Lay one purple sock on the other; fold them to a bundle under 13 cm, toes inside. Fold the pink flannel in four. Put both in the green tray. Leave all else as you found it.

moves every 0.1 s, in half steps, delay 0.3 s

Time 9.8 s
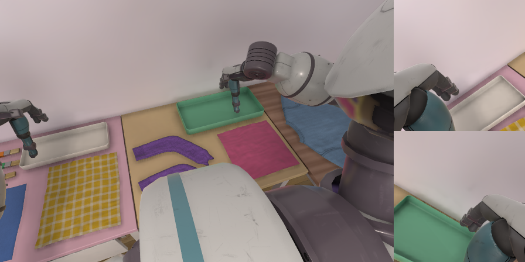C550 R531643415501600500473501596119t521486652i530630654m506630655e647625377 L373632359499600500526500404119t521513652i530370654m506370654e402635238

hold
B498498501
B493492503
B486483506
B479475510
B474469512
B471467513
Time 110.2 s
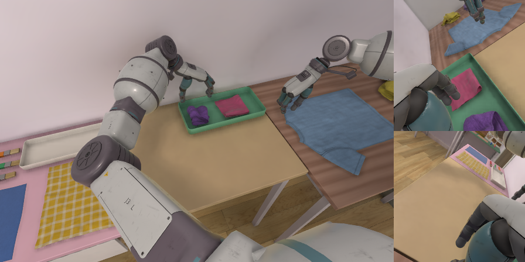C550 R590653410500600500405500467011t522535653i523581655m508554593e707583363 L496653428500600501406500467098t521501653i529383654m506383654e447608315

L483478494
hold
hold
hold
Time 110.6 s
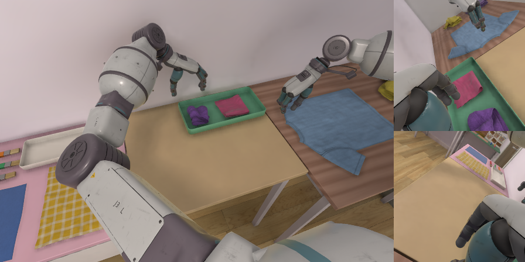C550 R590653410500600500405500467011t522535653i523581655m508554593e707583363 L488642425500600501406500467098t521501653i529383654m506383654e442604312

hold
hold
hold
hold
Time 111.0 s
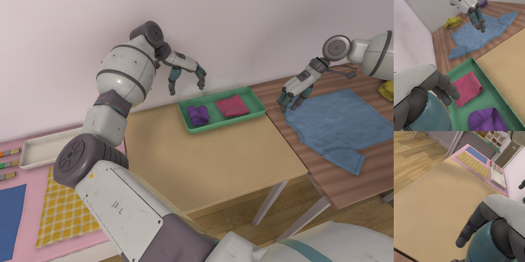C550 R590653410500600500405500467011t522535653i523581655m508554593e707583363 L487642425500600500406500467098t521501653i529383654m506383654e442604313

hold
hold
hold
hold
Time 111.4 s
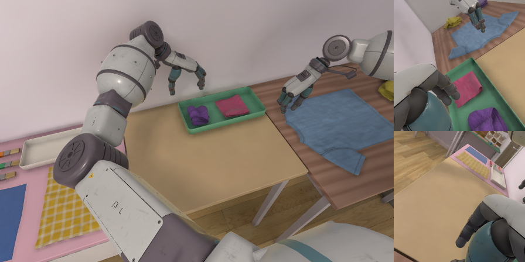C550 R590653410500600500405500467011t522535653i523581655m508554593e707583363 L487642425500600500406500467098t521501653i529383654m506383654e442604313

done
